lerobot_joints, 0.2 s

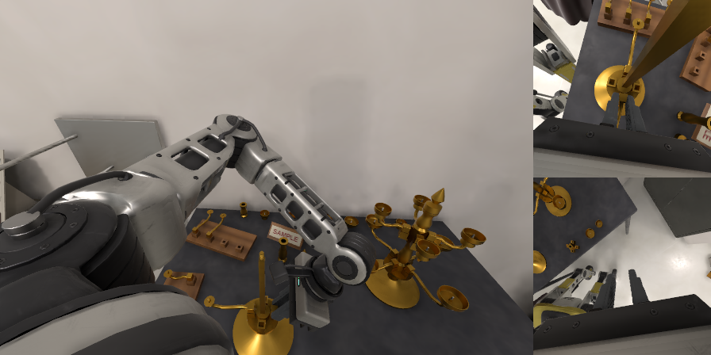R joints 124 79 -91 125 109 -102 30, 333 -299 370, 19 7 -98, 35 -94 0, 24. L joints 89 38 -116 122 93 -92 -143, 254 204 108, -34 37 -87, 73 68 0, 13. Torso joints 464. Base. Head 48 33. Camera 99 67 558, 56 63 -54, 75 -66 0
{"right_j1.pos": 123.9, "right_j2.pos": 78.5, "right_j3.pos": -91.2, "right_j4.pos": 125.3, "right_j5.pos": 109.2, "right_j6.pos": -101.6, "right_j7.pos": 29.5, "right_grip.pos": 22, "left_j1.pos": 88.5, "left_j2.pos": 38.2, "left_j3.pos": -116.3, "left_j4.pos": 122.4, "left_j5.pos": 92.5, "left_j6.pos": -91.5, "left_j7.pos": -142.8, "left_grip.pos": 12, "t1.pos": 463.8, "forward.pos": 0.0, "left.pos": 0.0, "turn_left.pos": 0.0, "pan.pos": 48.4, "tilt.pos": 32.7}

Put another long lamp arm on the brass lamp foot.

{"right_j1.pos": 123.9, "right_j2.pos": 78.5, "right_j3.pos": -91.2, "right_j4.pos": 125.3, "right_j5.pos": 109.2, "right_j6.pos": -101.6, "right_j7.pos": 29.5, "right_grip.pos": 22, "left_j1.pos": 88.5, "left_j2.pos": 38.2, "left_j3.pos": -116.3, "left_j4.pos": 122.3, "left_j5.pos": 92.6, "left_j6.pos": -91.5, "left_j7.pos": -142.8, "left_grip.pos": 22, "t1.pos": 463.8, "forward.pos": 0.0, "left.pos": 0.0, "turn_left.pos": 0.0, "pan.pos": 48.4, "tilt.pos": 32.7}
